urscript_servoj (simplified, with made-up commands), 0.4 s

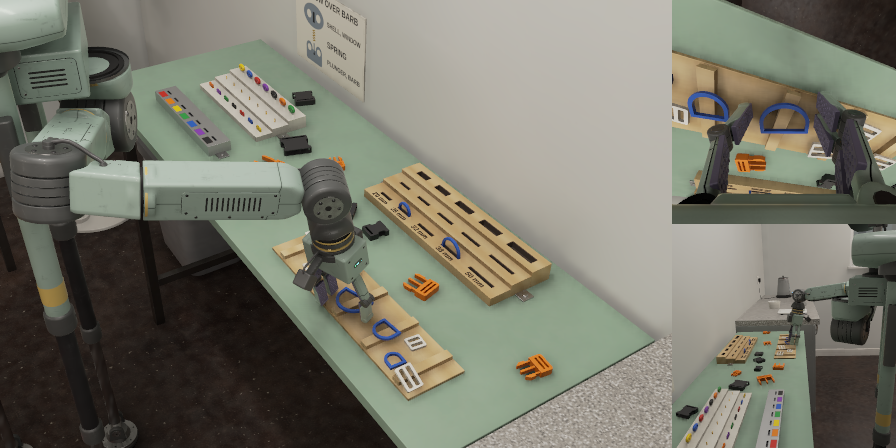R joints 105 107 -94 104 -66 72 140, 568 -365 28, 17 12 -98, -58 82 0, 70. Torso joints 588. Base. Camera 306 -1285 901, 21 77 -60, 97 -26 0
servoj([1.8333, 1.8716, -1.6483, 1.8121, -1.1591, 1.2645, 2.4434])
rq_move(107)
set_torso([0.588])
set_base([0.000, 0.000, 0.0000])

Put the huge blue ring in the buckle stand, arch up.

rq_move(149)
set_base([0.000, 0.000, 0.0001])
